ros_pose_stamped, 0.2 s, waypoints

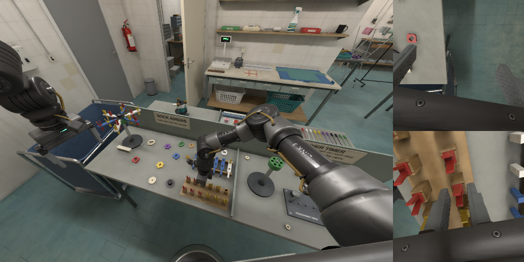R 464 -79 923, 0 0 -100, 92 -40 0, 24. L 450 353 1270, 0 0 -100, -81 59 0, 110. Base. Camera 133 -9 1625, 72 -7 -69, -10 -99 0
right_pose: {position: {x: 0.4638, y: -0.0788, z: 0.9226}, orientation: {x: -0.835, y: -0.550, z: -0.002, w: 0.002}}
right_gripper: {position: 0.0241}
left_pose: {position: {x: 0.4495, y: 0.3528, z: 1.2696}, orientation: {x: 0.453, y: -0.892, z: -0.001, w: 0.001}}
left_gripper: {position: 0.1100}
base: {forward: 0.0000, left: 0.0000, turn_left: 0.000}

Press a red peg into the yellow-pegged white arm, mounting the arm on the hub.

right_pose: {position: {x: 0.4629, y: -0.0783, z: 0.9188}, orientation: {x: -0.835, y: -0.550, z: -0.002, w: 0.001}}
right_gripper: {position: 0.0011}
left_pose: {position: {x: 0.4494, y: 0.3527, z: 1.2698}, orientation: {x: 0.454, y: -0.891, z: 0.000, w: 0.002}}
base: {forward: 0.0000, left: 0.0000, turn_left: -0.001}
